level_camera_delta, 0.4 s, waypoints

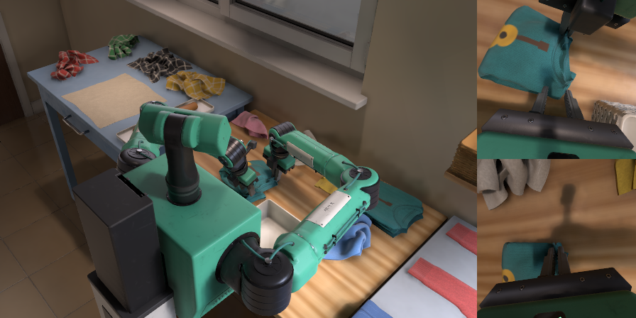R 134 1088 1271, -5 99 15, 68 14 -72, 7. L 29 1063 1174, 25 94 23, 68 0 -73, 34. Base. Camera 1114, 0 62 78, 100 0 0

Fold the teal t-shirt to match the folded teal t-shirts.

R500500500500500500499 L496481496500500500500 B500500500
